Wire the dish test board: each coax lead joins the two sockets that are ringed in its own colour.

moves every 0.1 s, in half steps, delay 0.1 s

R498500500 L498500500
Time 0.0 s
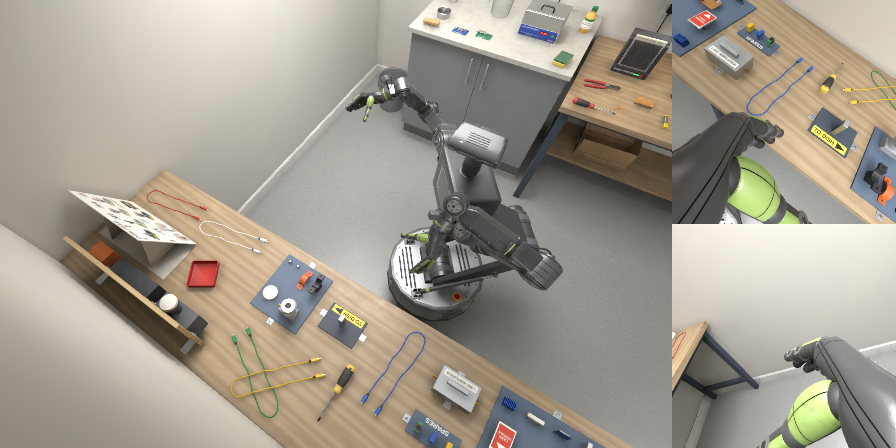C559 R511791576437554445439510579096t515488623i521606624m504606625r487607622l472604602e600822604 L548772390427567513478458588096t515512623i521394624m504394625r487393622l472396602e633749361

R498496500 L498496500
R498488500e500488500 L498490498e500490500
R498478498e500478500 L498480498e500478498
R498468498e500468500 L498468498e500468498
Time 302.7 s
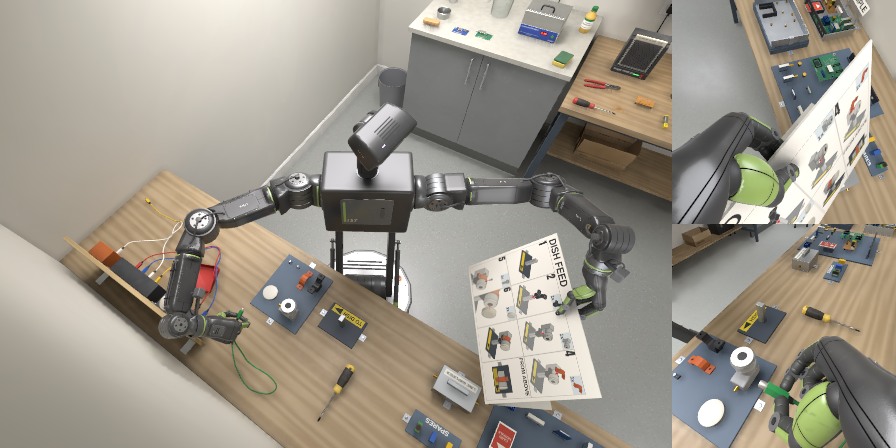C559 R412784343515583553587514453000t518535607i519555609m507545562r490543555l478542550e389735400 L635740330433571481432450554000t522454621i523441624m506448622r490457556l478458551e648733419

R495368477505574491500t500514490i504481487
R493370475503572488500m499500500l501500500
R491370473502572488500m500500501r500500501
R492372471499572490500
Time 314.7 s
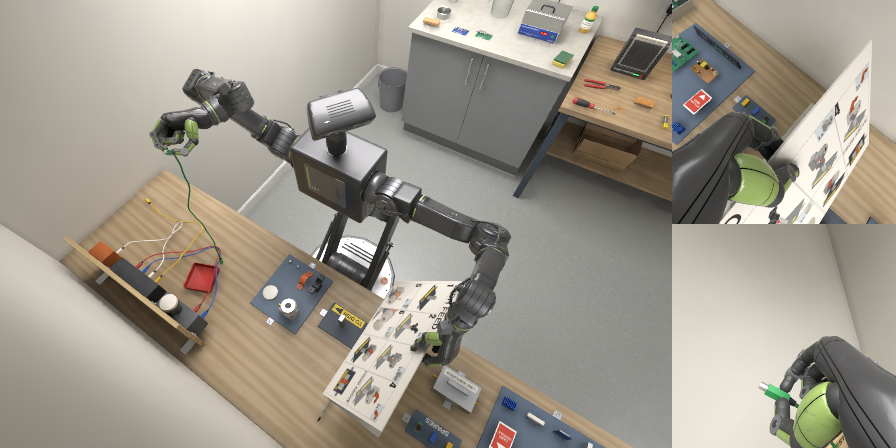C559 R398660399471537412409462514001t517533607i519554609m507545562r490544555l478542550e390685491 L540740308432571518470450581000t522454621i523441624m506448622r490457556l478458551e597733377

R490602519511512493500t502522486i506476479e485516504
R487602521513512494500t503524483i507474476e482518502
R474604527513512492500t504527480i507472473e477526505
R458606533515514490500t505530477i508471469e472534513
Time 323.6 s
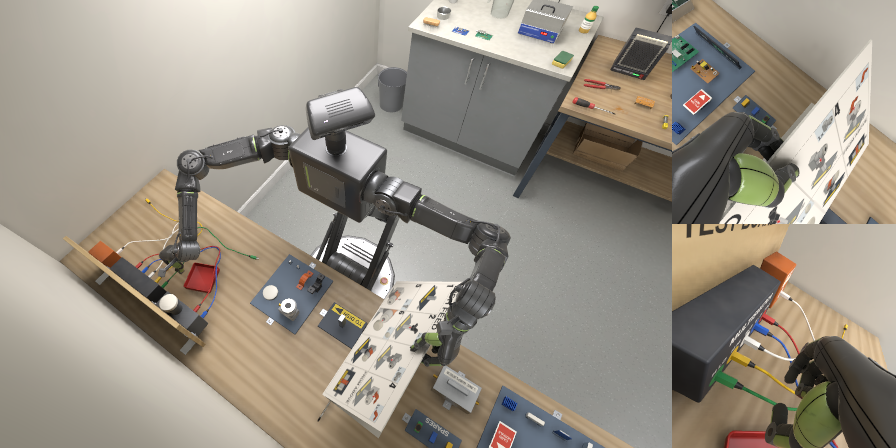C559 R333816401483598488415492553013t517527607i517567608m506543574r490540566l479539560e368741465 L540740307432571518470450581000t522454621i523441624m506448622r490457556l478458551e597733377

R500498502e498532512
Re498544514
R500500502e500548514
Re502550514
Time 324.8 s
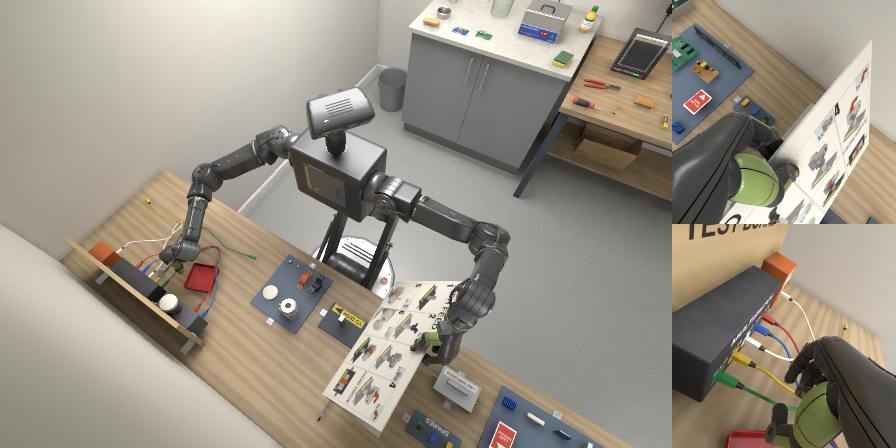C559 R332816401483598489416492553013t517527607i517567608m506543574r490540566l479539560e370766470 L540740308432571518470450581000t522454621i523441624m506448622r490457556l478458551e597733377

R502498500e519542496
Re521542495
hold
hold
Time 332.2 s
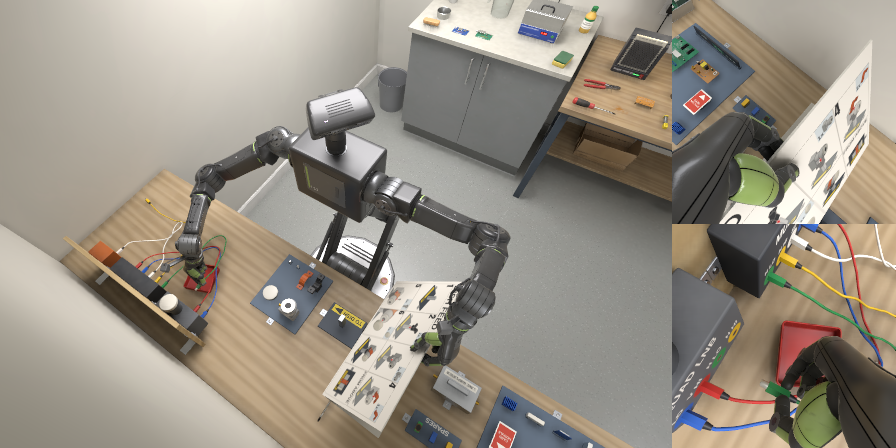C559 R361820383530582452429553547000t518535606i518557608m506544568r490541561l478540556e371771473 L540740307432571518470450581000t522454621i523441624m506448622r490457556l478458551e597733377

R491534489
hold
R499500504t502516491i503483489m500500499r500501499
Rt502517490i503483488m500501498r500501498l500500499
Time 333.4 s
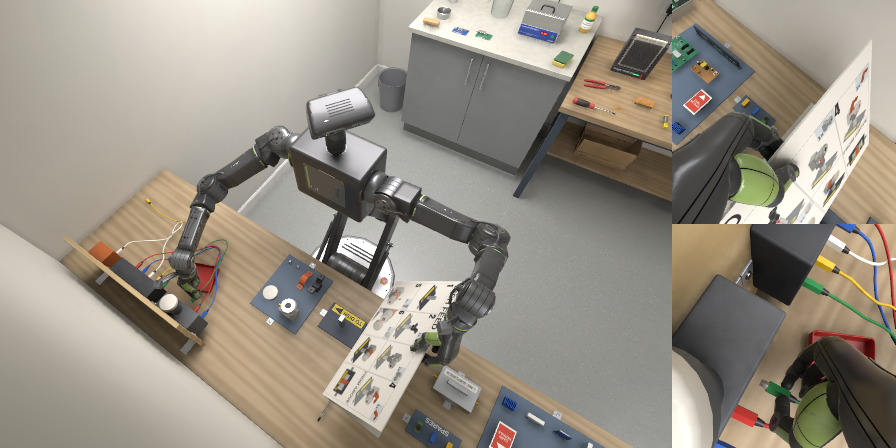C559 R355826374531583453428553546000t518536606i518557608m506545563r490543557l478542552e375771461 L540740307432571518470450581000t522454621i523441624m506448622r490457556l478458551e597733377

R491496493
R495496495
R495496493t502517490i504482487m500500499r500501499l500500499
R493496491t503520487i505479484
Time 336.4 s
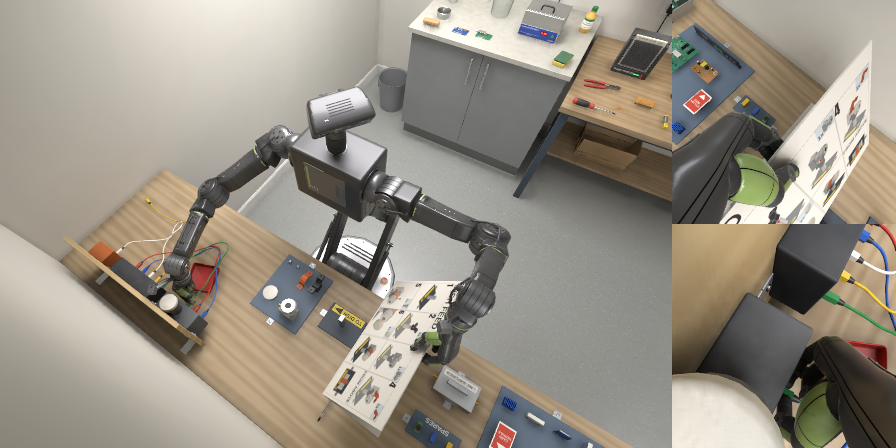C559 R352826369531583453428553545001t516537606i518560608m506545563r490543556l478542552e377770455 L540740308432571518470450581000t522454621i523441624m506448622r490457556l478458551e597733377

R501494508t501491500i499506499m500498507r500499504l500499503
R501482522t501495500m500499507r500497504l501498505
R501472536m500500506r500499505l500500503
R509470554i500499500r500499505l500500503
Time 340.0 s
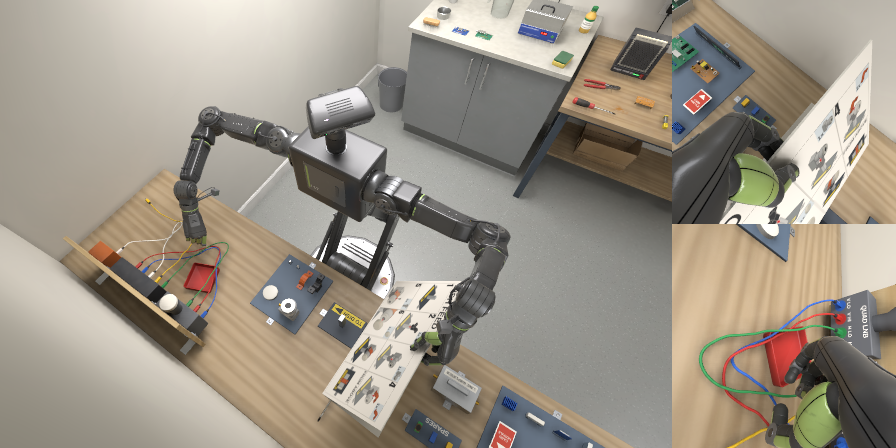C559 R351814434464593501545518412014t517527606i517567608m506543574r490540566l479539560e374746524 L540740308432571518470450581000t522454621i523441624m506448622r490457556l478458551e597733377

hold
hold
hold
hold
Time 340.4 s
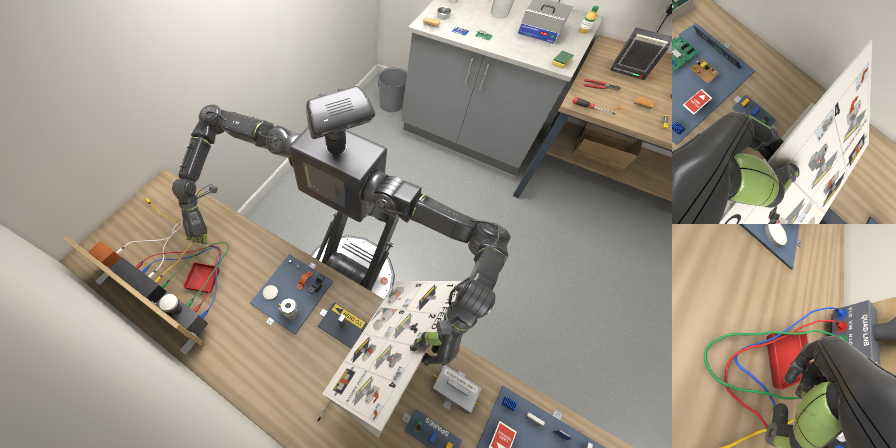C559 R350814434464593499548517414014t517527606i517567608m506543574r490540566l479539560e374746524 L540740308432571518470450581000t522454621i523441624m506448622r490457556l478458551e597733377

R501498504
R501500504
hold
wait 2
B500498502
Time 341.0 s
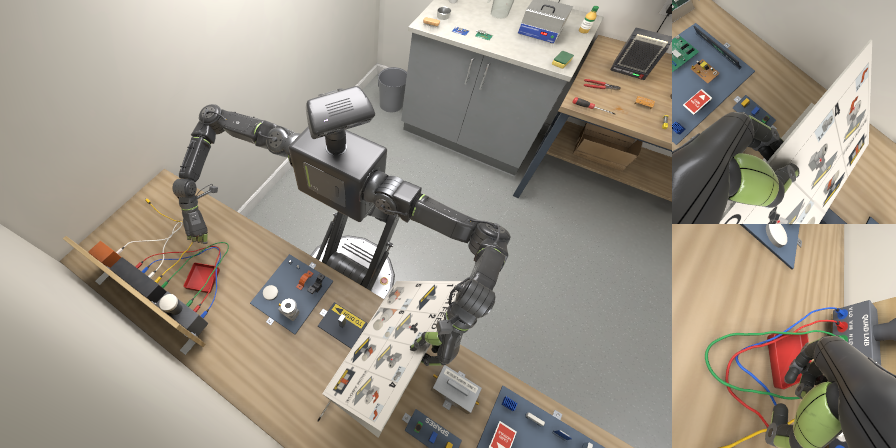C559 R350814435464593499548517414014t517527606i517567608m506543574r490540566l479539560e374746525 L540740308432571518470450581000t522454621i523441624m506448622r490457556l478458551e597733377

B499491506
B497481512
R495500505500500500500 B495471519
B494461525
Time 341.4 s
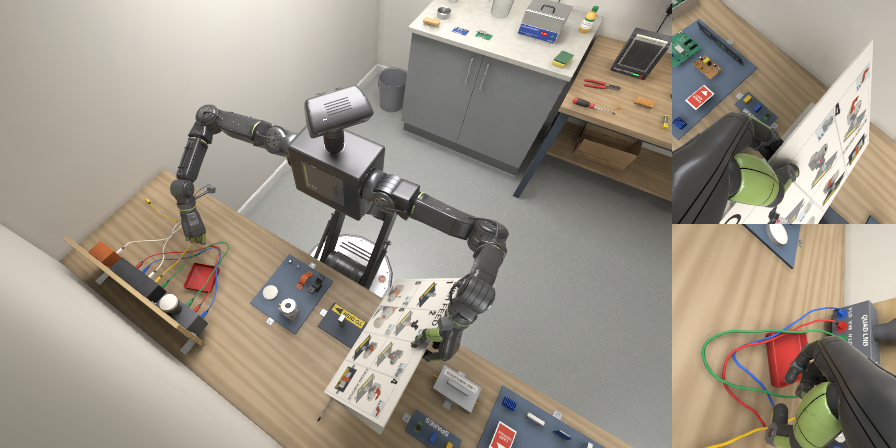C559 R348814434464593498550518416014t517527606i517567608m506543574r490540566l479539560e370746525 L541741311432571517468450580000t522454621i523441624m506448622r490457556l478458551e596733381

B494453530
B493447534
B492442538
B492439540
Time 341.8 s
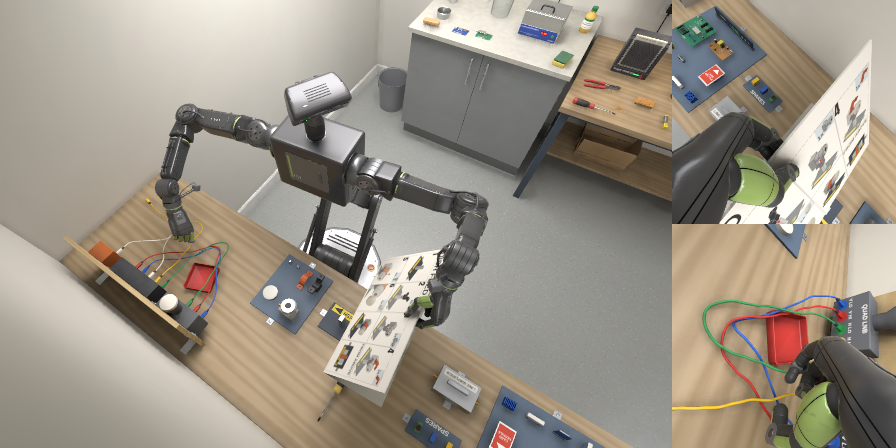C559 R334814435464593495558518421014t517527606i517567608m506543574r490540566l479539560e351746527 L538740332431572510460450577000t522454621i523441624m506448622r490457556l478458551e588733404

B492436542
B492435542
B492437541
B492440539
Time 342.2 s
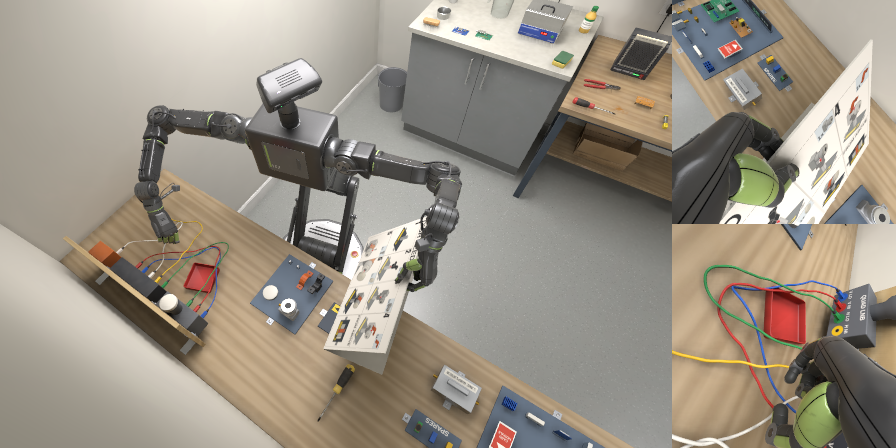C559 R318814433465593490568518429014t517527606i517567608m506543574r490540566l479539560e323746526 L534740356430571501451450572000t522454621i523441624m506448622r490457556l478458551e574733433

B493445536
B494451532
B494458527
B495467522
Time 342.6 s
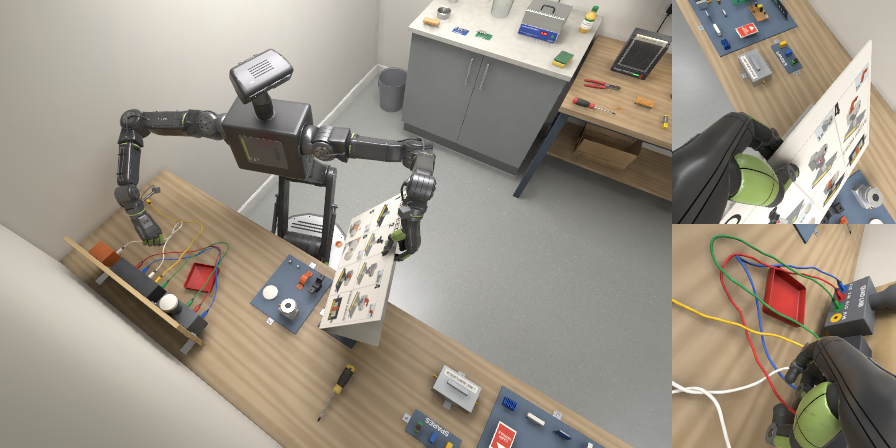C559 R304814430466593486575518436014t517527606i517567608m506543574r490540566l479539560e299746523 L526739376430572494443451566000t522454621i523441624m506448622r490457556l478458551e558733458

B497476516
R506496501 B498485509
hold
hold
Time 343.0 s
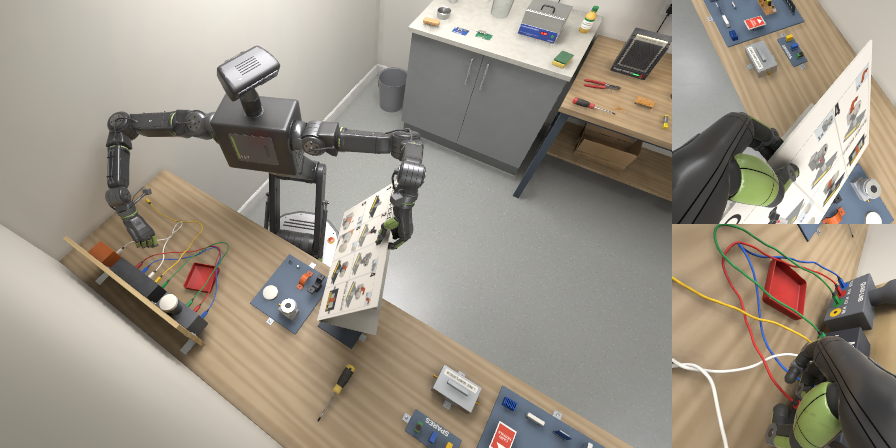C559 R299814429467593485577518439014t517527606i517567608m506543574r490540566l479539560e287746520 L523740384431572491441451564000t522454621i523441624m506448622r490457556l478458551e550733469

hold
hold
hold
hold
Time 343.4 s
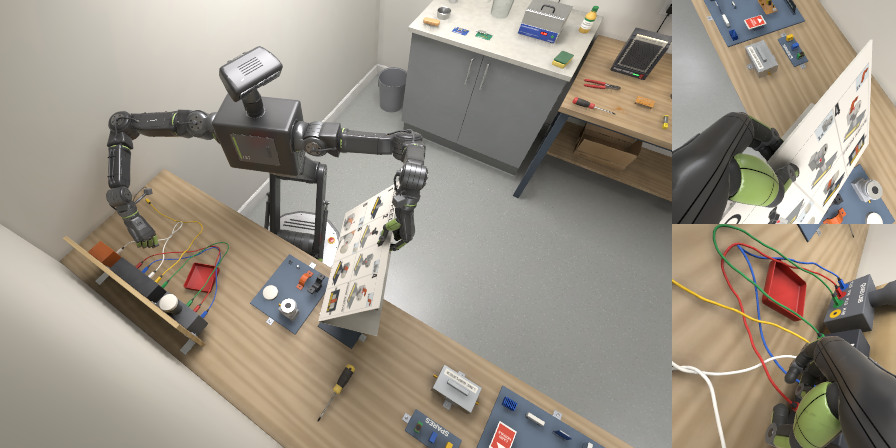C559 R300814428467593485577518439014t517527606i517567608m506543574r490540566l479539560e288746521 L524740383430571491441450564000t522454621i523441624m506448622r490457556l478458551e550733469

R484496532508484501500
R474490565516466502500
R462486594522450503500
R455486613528440504500
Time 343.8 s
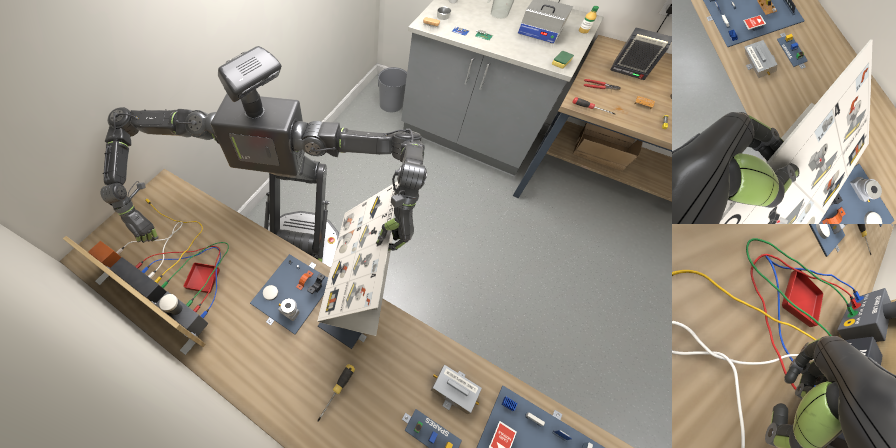C559 R296813437467594487586523454014t517527606i517567608m506543574r490540566l479539560e288743524 L523740383431571491441450564000t522454621i523441624m506448622r490457556l478458551e550733469

R449492621534438502500
R448502622540440501500
R449522617545444498500
R450542611549448498500
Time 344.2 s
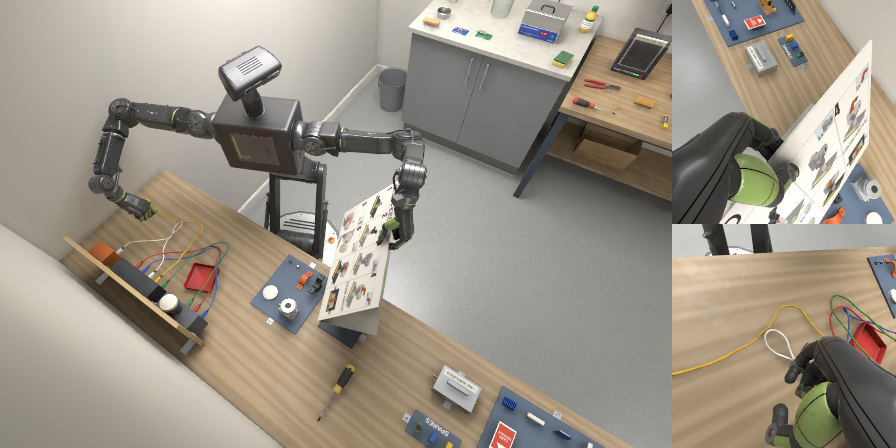C559 R286813463469595497595531503014t517527606i517567608m506543574r490540566l479539560e289738530 L524740384431571491441450564000t522454621i523441624m506448622r490457556l478458551e550733469

R455562601551450498500
R460572590551454498500
R471568571544464500500
R479552552534474502500
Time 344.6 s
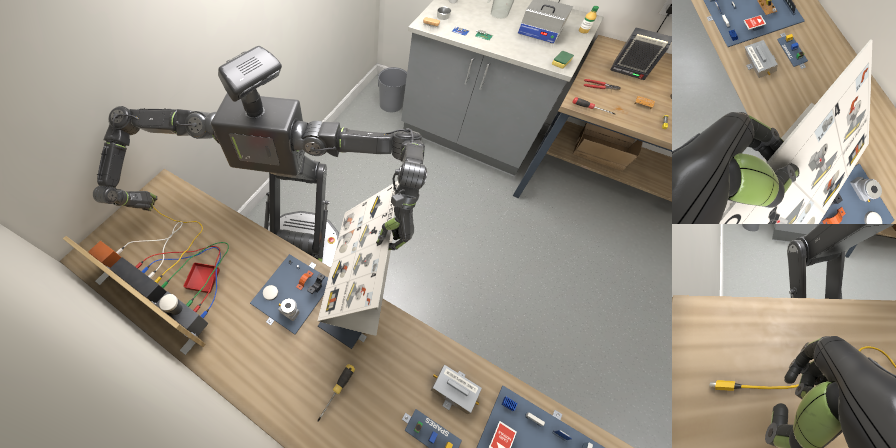C559 R277827485468593520587520545014t517527606i517567608m506543574r490540566l479539560e288743525 L523740384431571491441450564000t522454621i523441624m506448622r490457556l478458551e550733469

R488530529518486502500
hold
hold
hold
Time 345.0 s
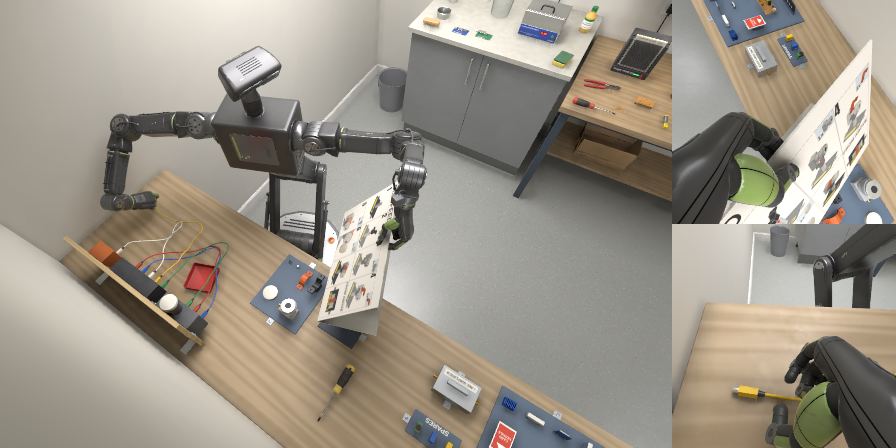C559 R275832490466590527583515554014t517527606i517567608m506543574r490540566l479539560e288748521 L523740383431571491441450564000t522454621i523441624m506448622r490457556l478458551e550733469

hold
hold
R500500500
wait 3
R488512517500498500500
R478528531500496500500
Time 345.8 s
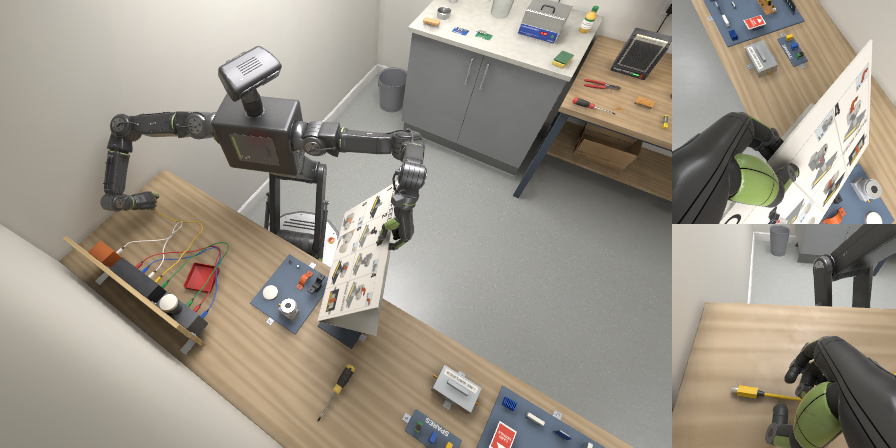C559 R275832490465590527583516554014t517527606i517567608m506543574r490540566l479539560e288748521 L523740383431571491441450564000t522454621i523441624m506448622r490457556l478458551e550733469

R475538537500496500500
R478540529500496500500
R485538522
R490532515
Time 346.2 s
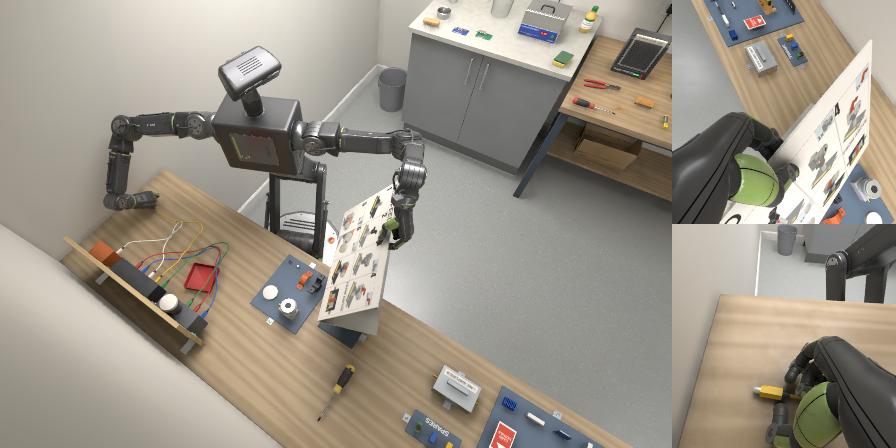C559 R270841497464590526581515556014t517527606i517567608m506543574r490540566l479539560e288750521 L523740384431571491441450564000t522454621i523441624m506448622r490457556l478458551e550733469

R495518505
hold
R498506502t501505500i500497502
hold
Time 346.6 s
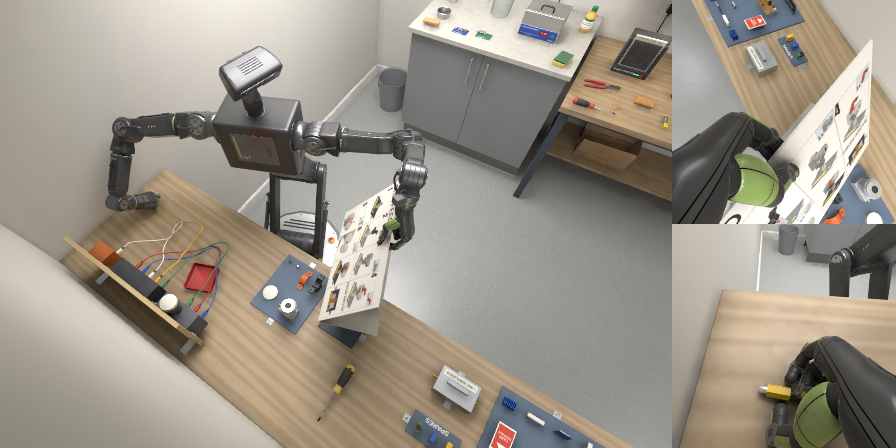C559 R269843498465590527581515557013t517527606i518566606m506543574r490540566l479539560e288751521 L524740384430571491441450564000t522454621i523441624m506448622r490457556l478458551e550733469

Ri500497502
Rt500502500i500496501
Rt500502500
Rt500498500i500496501
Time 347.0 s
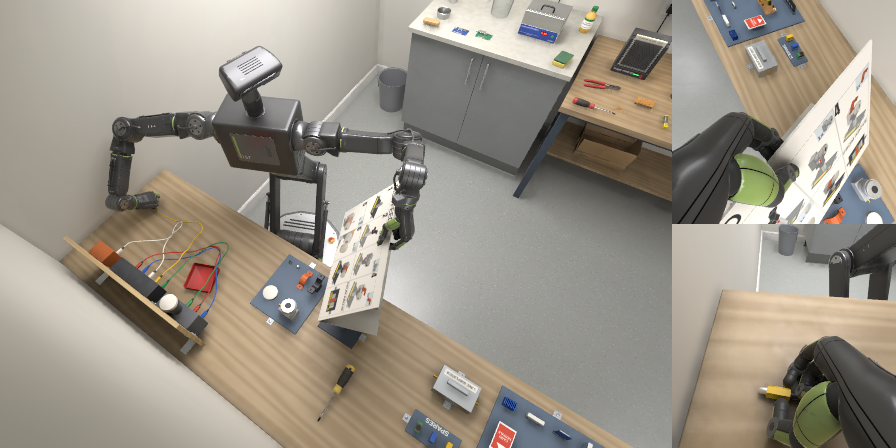C559 R269844498465590527581515557005t518532607i518561607m506543574r490540566l479539560e288751521 L524740384430571491441450564000t522454621i523441624m506448622r490457556l478458551e550733469

Rt500497500i500497501
Ri500496501
Rt500498500i501496501
Ri500496501
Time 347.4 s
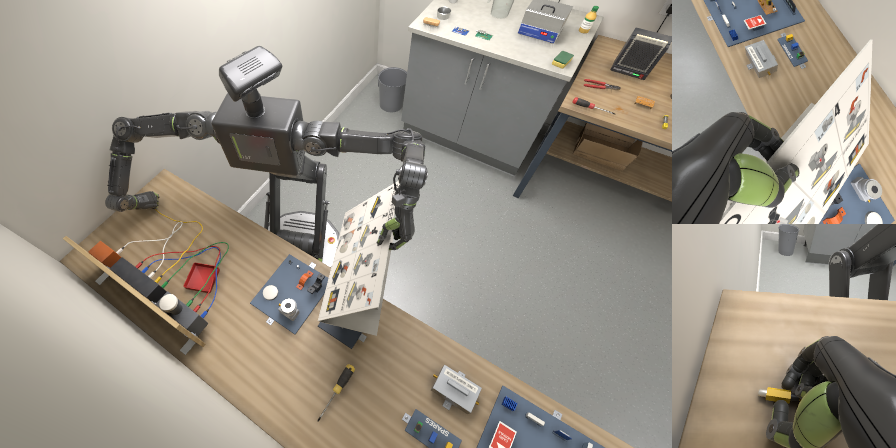C559 R269844498465590527581515557006t518530606i519557607m506543574r490540566l479539560e288751521 L524740384430571491441450564000t522454621i523441624m506448622r490457556l478458551e550733469

Ri500496501
Ri500496501
Rt500504499i500498499
Rt501510496i502494496m500500498r500500497l500500498
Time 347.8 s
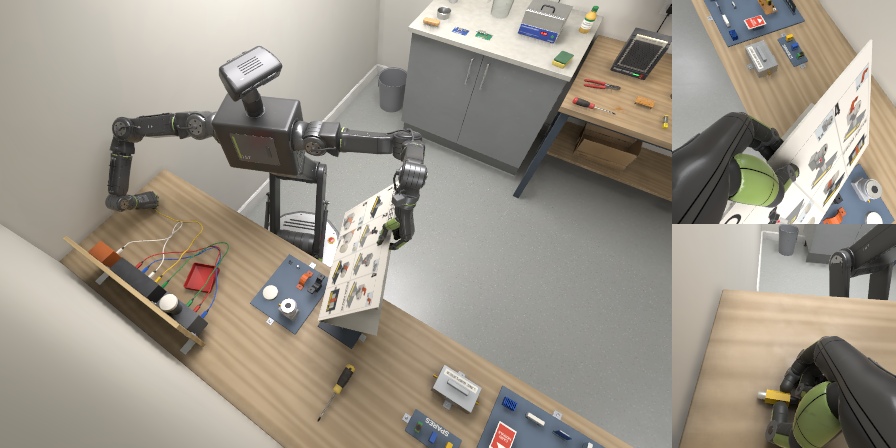C559 R269844498465590527581515557005t518528607i519553608m506543574r490540566l479539560e288751521 L524740384430571491441450564000t522454621i523441624m506448622r490457556l478458551e550733469

Rt501516493i502489492m500500497
Rt501515492i503487491m500500497r500500497l501500497
Rm500500497r500500497l501501497
Rt500513492m500500497r500500497
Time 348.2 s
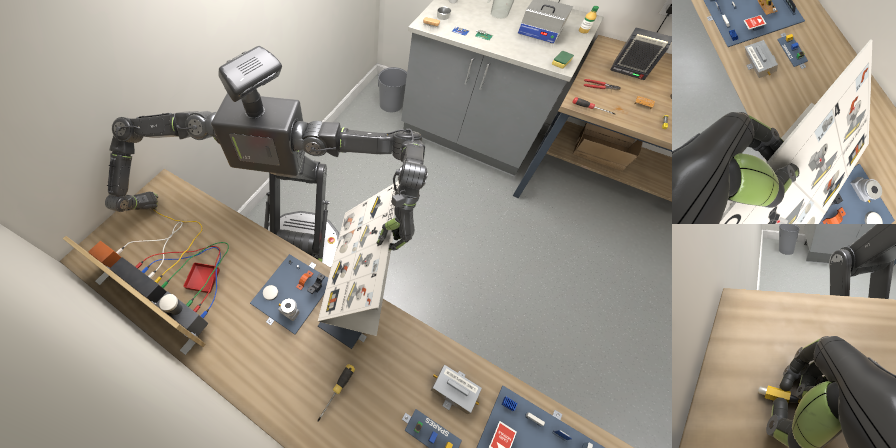C559 R269844498464590526581516557002t519532607i519555607m506543571r490540563l479539557e288751521 L524740383431571491441450564000t522454621i523441624m506448622r490457556l478458551e550733469

Ri503487492m500500497r500500497l500500498
Rm500500497r500500497l500500498
hold
R504488499500502500500t501521485i505480485m500500497r500501498l500501498
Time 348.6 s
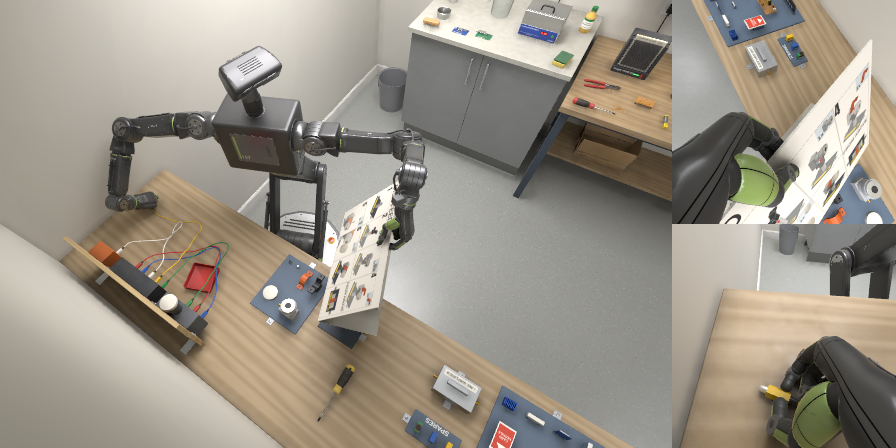C559 R269844498464590526581516557002t519532607i519555607m507543567r490540559l479540554e288751521 L524740383431571491441450564000t522454621i523441624m506448622r490457556l478458551e550733469

R511458491500504502500t503529476i507474476
R530424488501512504500t502528478i507474477m500501498r500501498
R556400487505528509500t501527479i506474479m500501498l500501498
R574388487506538513500t500522485i505476483m500500497r499501497
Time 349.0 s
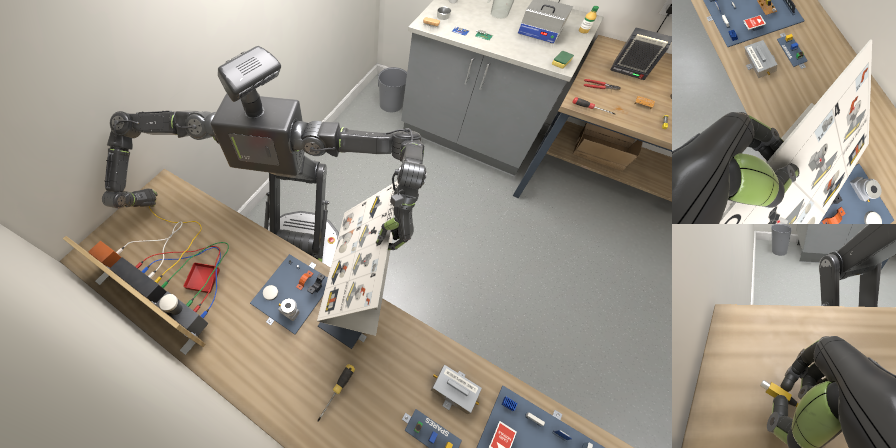C559 R273832496464589530584517551000t520534607i519555607m507544564r490541557l479540552e288747523 L523740383431571491441450564000t522454621i523441624m506448622r490457556l478458551e550733469

R578388488508542515500t500519486i505478485m500501498r499501498
R579390482508548513500t501522483i506475481r499501499l500501499
R576392473508552513500t502525480i507473477r500502500l500501500
R574396459510560513500t503528477i508471473
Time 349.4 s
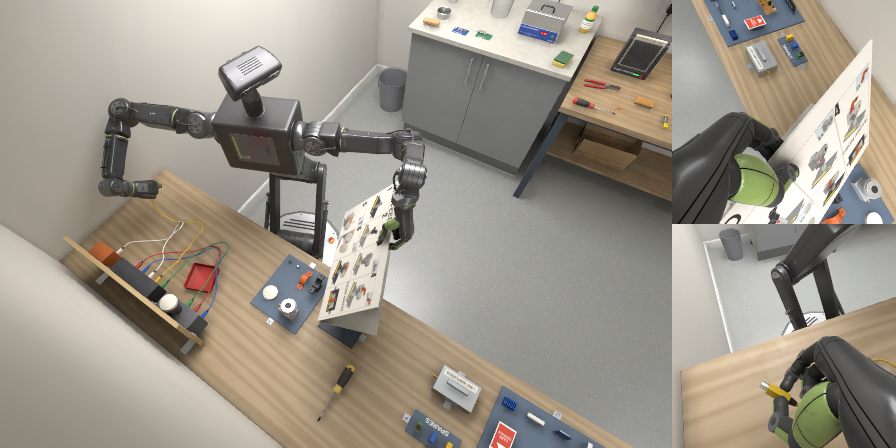C559 R291808492468583545594524522001t519534607i519555609m507545562r490542555l478542550e289738530 L524740384431571491441450564000t522454621i523441624m506448622r490457556l478458551e550733469

R570402442510570515500t503530473i508470469m500500501
R565410430508576515500t503530474
R562416423508578513500
R558428423507578511500t503528475
